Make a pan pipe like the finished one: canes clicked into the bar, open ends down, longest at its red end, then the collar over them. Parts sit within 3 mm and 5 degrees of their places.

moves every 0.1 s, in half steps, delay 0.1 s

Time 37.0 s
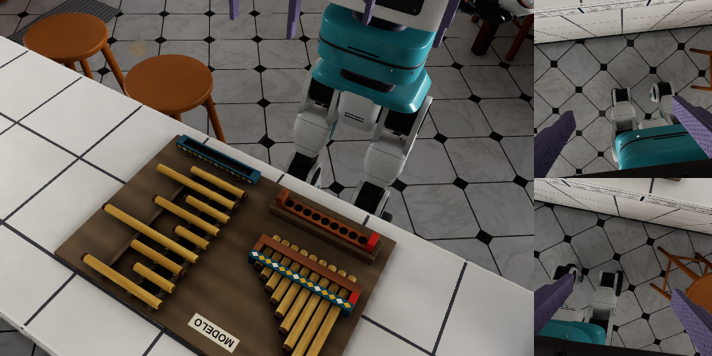C551 R500636465500600500413500549128e453581523 L566620438500600500412500548128e636567415

hold
B501500504
B503500513
B507500525
B510500538
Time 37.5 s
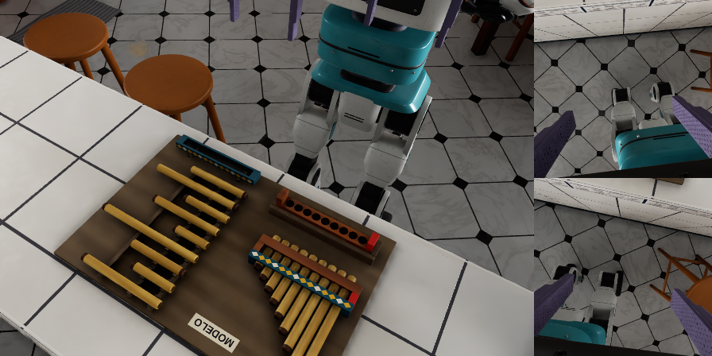C551 R501636461500600500411500545128e452581517 L568620437500600500411500545128e639567416

B513501549
R501500498 L501500498 B515501558
L503500499 B517501566
R501500498 B519501572
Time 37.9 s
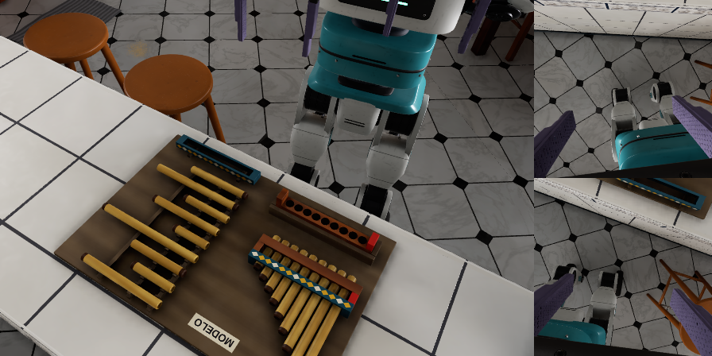C551 R509636442500600500404500529128e451581489 L579620430500600500404500529128e653567422

R501500498 B520501575
B520501576
B519502575
B518502571
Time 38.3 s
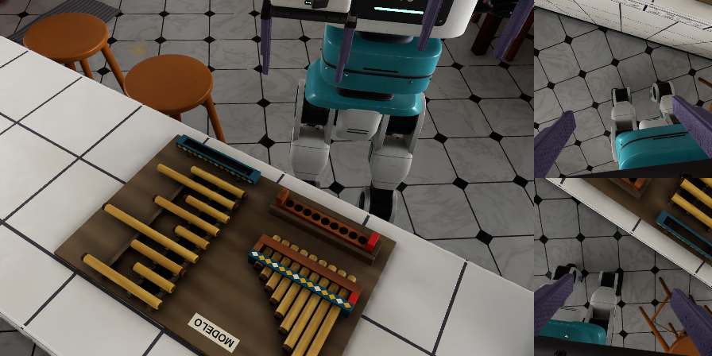C551 R524636420500600500400500507128e457581452 L595620424500600500400500506128e668567433

B517501566
B515501559
B513501550
B510500538
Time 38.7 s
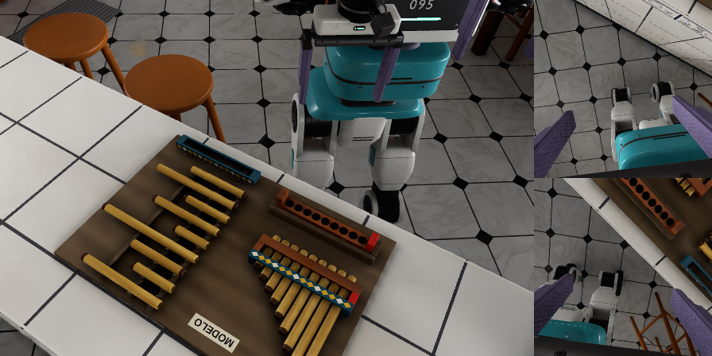C551 R539636405500600500401500489128e468581425 L608620422500600500401500488128e679567444

R499500502 B507500526
B503500514
L497500501
R499500502
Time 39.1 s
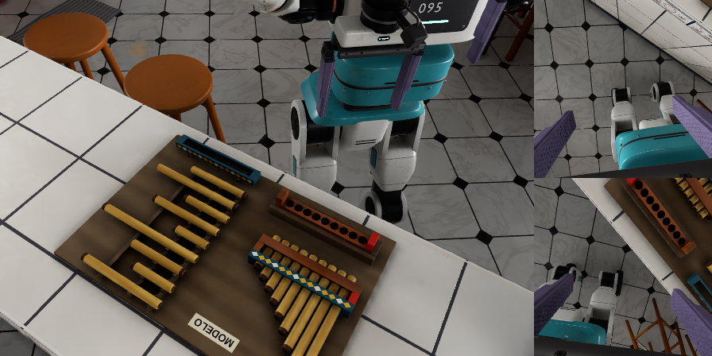C551 R544636401500600500401500483128e471581417 L612620422500600500401500483128e681567448

hold
hold
hold
hold
hold
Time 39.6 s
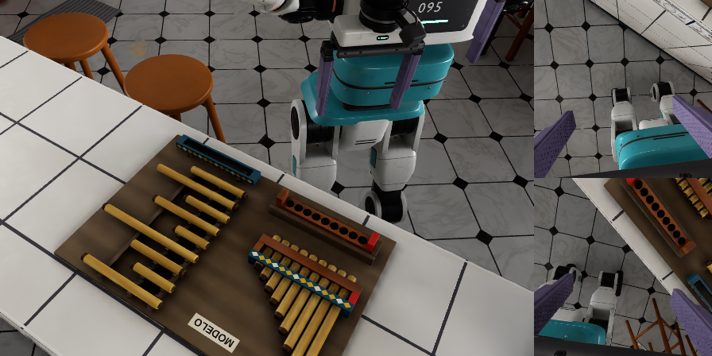C551 R543636402500600500401500484128e471581418 L612620422500600500401500483128e681567448

R491504496501508498500
R480508491503518495460
R460514480506536492460
R443522470509552487460
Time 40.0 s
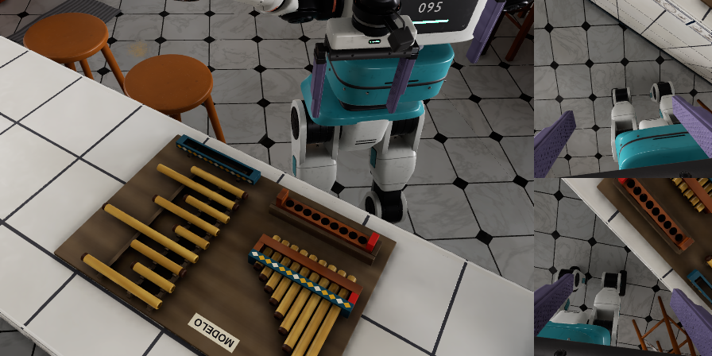C551 R539638399504600502400504498127e466585420 L612620422500600500401500483128e681567448

R421530460511566484460
R400536451512576482460
R383544441512580482460e429580575
R371552433514580483460e443574575
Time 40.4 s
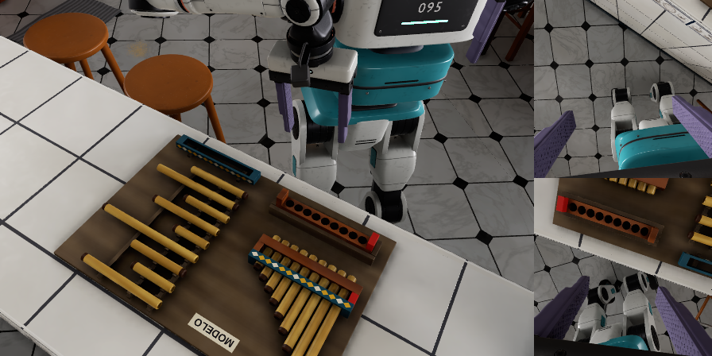C551 R518645389520598505415515551088e450601433 L612620422500600500401500483128e681567448

R365560429514580483460
R360566428512580482460
R363566430512580482475
R369562432513580485500
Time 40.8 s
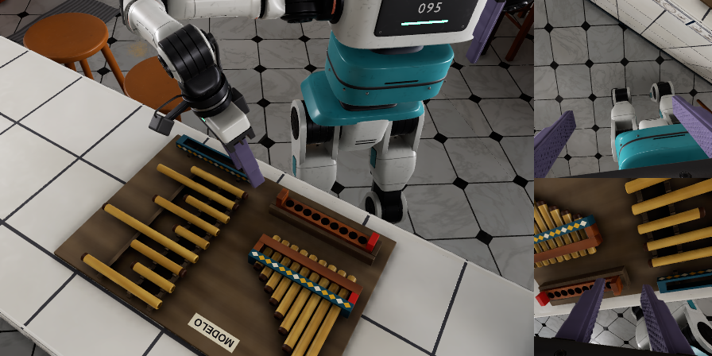C551 R488659375536593498463516591040e444615446 L612620422500600500401500483128e681567448

R383556437513580485500
R398550444511580484500
R415542454511576484500
R430536461510568485500
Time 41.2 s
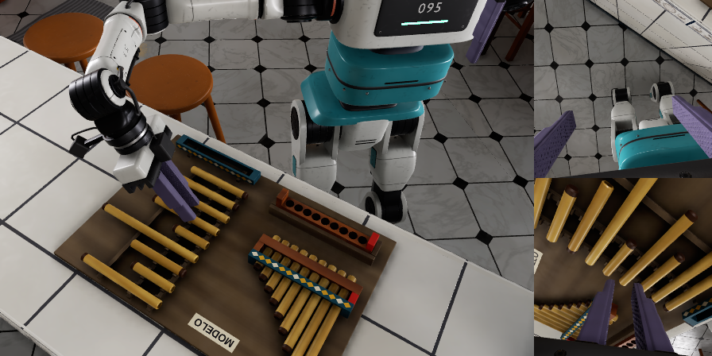C551 R465671364544589484522506597023e443618449 L612620422500600500401500483128e681567448

R449528468507554490500
R464522478505540493500
R480512486502522497500
R492508494501510498500
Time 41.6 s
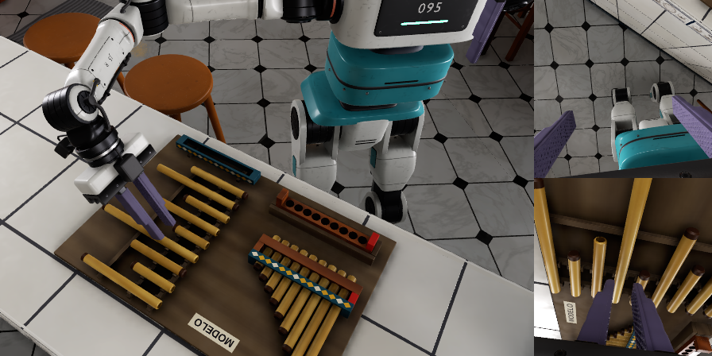C551 R456675359543587475551500586023e442619450 L612620422500600500401500483128e681567448

R498504496
hold
hold
hold
R500510500
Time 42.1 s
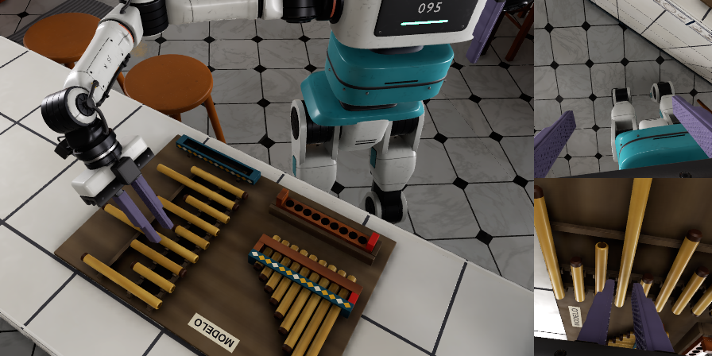C551 R456676359543587474552500585023e442619450 L612620422500600500401500483128e681567448

R499520502
R499530502
R500532500
R500526500
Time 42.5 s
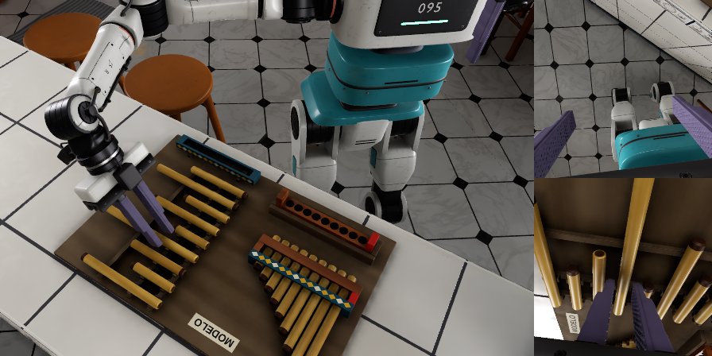C551 R456682359543587474552500585023e442619450 L612620422500600500401500483128e681567448

R500516500
R500508500
hold
hold
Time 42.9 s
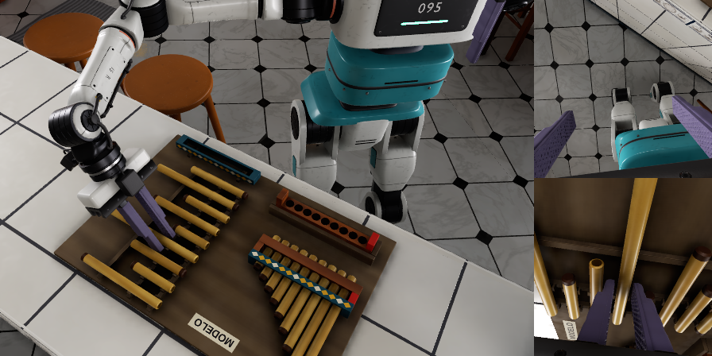C551 R456684359543587474552500585023e443619450 L612620422500600500401500483128e681567448

R500500500500500500477
hold
hold
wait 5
R500488500
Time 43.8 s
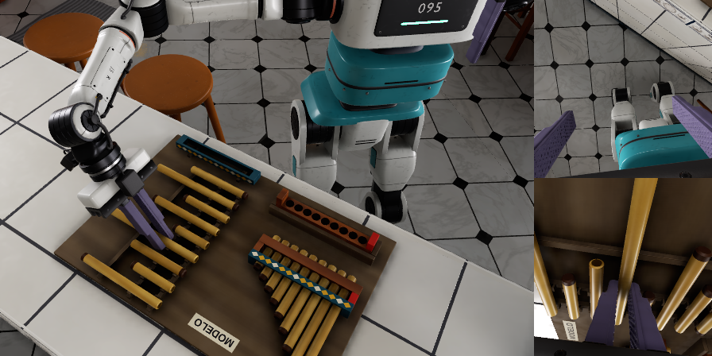C551 R456684359543587474552500585014e443619450 L612620422500600500401500483128e681567448

R500474500
R504460501503504499500
R510450500509510494500
R523448501521524488500
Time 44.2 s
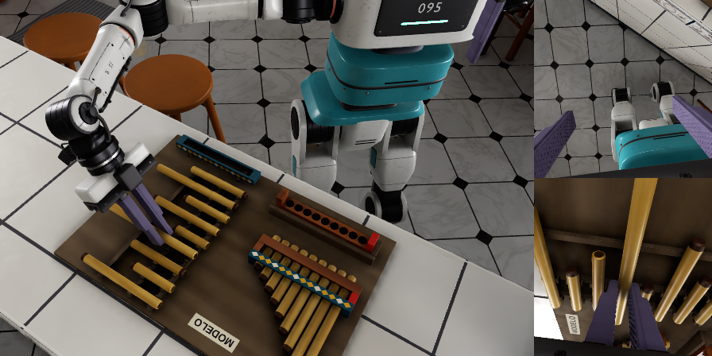C551 R457678359543587474554498584014e443618449 L612620422500600500401500483128e681567448

R538450502534538479500
R555450501548554472500
R572448501560566466500e511474466 Le500498500
R589452501565574462500e511476474
